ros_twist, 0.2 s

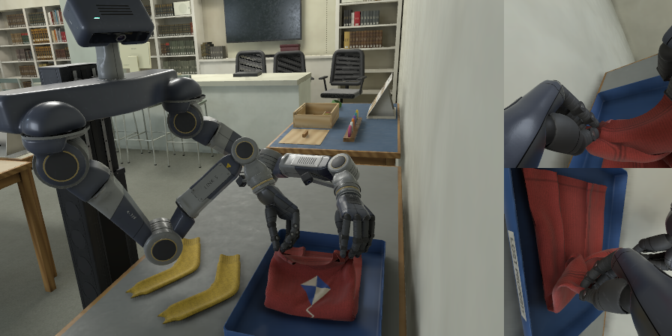R 459 33 121, 16 -65 -75, 73 58 -35, 0, tips 15 48 124, 20 62 125, 2 58 126, -13 53 122, -27 55 110. L 611 71 121, 9 -48 -87, -51 73 -46, 0, tips 15 -38 124, 21 -50 126, 2 -47 125, -12 -47 121, -28 -48 110. Base. Camera 823 -704 599, -47 82 -32, 88 48 -5

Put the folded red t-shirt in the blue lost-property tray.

right_twist: {linear: {x: -0.010, y: 0.054, z: -0.015}, angular: {x: -0.07, y: -0.01, z: -0.01}}
right_gripper: {position: 0.000}
right_thumb: {thumb_x: 0.000, thumb_y: 0.000, thumb_z: 0.000}
right_index: {index_x: 0.000, index_y: 0.000, index_z: 0.000}
right_middle: {middle_x: 0.000, middle_y: 0.000, middle_z: 0.000}
right_ring: {ring_x: 0.000, ring_y: 0.000, ring_z: 0.000}
right_little: {little_x: 0.000, little_y: 0.000, little_z: 0.000}
left_twist: {linear: {x: -0.011, y: 0.059, z: -0.011}, angular: {x: -0.03, y: -0.01, z: 0.00}}
left_gripper: {position: 0.000}
left_thumb: {thumb_x: 0.000, thumb_y: 0.000, thumb_z: 0.000}
left_index: {index_x: 0.000, index_y: 0.000, index_z: 0.000}
left_middle: {middle_x: 0.000, middle_y: 0.000, middle_z: 0.000}
left_ring: {ring_x: 0.000, ring_y: 0.000, ring_z: 0.000}
left_little: {little_x: 0.000, little_y: 0.000, little_z: 0.000}
cmd_vel: {linear: {x: 0.000, y: 0.000}, angular: {z: 0.00}}
